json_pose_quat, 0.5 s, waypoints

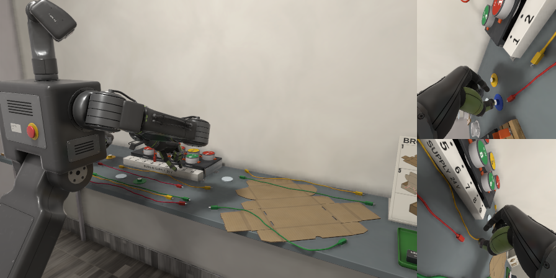R 468 -131 887, 1 -57 -82, 100 -3 4, 9, tips 15 30 124, 15 64 125, 7 44 74, -10 40 66, -21 39 59. L 486 350 888, 5 55 -83, -100 1 -5, 9, tips 15 -30 124, 15 -64 125, 7 -44 74, -9 -40 66, -21 -39 59. Base. Camera -524 -866 1339, 83 49 -26, 51 -86 0
{"right": {"position": [0.468, -0.131, 0.887], "rotation": [0.220, 0.688, 0.661, -0.202], "gripper": 0.009, "thumb": [0.015, 0.030, 0.124], "index": [0.015, 0.064, 0.125], "middle": [0.007, 0.044, 0.074], "ring": [-0.010, 0.040, 0.066], "little": [-0.021, 0.039, 0.059]}, "left": {"position": [0.486, 0.350, 0.888], "rotation": [0.223, -0.678, 0.675, 0.186], "gripper": 0.009, "thumb": [0.015, -0.030, 0.124], "index": [0.015, -0.064, 0.125], "middle": [0.007, -0.044, 0.074], "ring": [-0.009, -0.040, 0.066], "little": [-0.021, -0.039, 0.059]}, "base": [0.000, 0.000, 0.000]}

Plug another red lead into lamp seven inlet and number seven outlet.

{"right": {"position": [0.455, -0.141, 0.837], "rotation": [0.275, 0.671, 0.627, -0.284], "gripper": 0.010, "thumb": [0.015, 0.029, 0.124], "middle": [0.006, 0.044, 0.074], "ring": [-0.010, 0.040, 0.065]}, "left": {"position": [0.482, 0.367, 0.837], "rotation": [0.296, -0.635, 0.660, 0.271], "thumb": [0.015, -0.029, 0.124], "index": [0.015, -0.065, 0.125], "ring": [-0.010, -0.039, 0.065]}}
